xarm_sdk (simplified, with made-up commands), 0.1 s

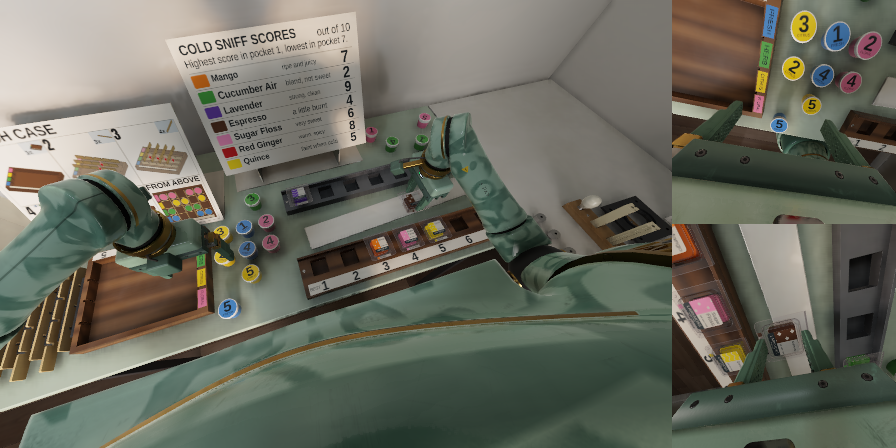R 391 -327 71, 3 -1 -100, 100 1 3, 48. L 342 201 142, 0 0 -100, 0 -100 0, 110. Base. Camera 128 -19 573, 44 -14 -89, -30 -95 0
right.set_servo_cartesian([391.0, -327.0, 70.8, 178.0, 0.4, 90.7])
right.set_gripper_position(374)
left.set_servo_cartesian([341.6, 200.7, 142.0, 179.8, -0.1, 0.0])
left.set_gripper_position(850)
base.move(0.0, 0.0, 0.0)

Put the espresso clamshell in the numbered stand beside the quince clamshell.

right.set_servo_cartesian([379.3, -340.8, 99.4, 178.2, 0.4, 90.4])
right.set_gripper_position(325)
left.set_servo_cartesian([341.6, 200.9, 142.0, 179.8, -0.1, 0.0])
base.move(0.0, 0.1, 0.0)
